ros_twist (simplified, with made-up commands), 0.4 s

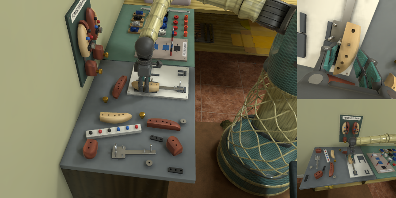R 614 -564 46, 0 0 -100, 82 57 0, 54. Base. Camera 1351 99 953, -53 -46 -71, -66 75 2

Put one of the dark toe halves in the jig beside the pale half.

twist: {linear: {x: 0.000, y: 0.002, z: 0.055}, angular: {x: 0.00, y: 0.00, z: 0.00}}
gripper: {position: 0.054}
cmd_vel: {linear: {x: 0.000, y: 0.000}, angular: {z: 0.000}}
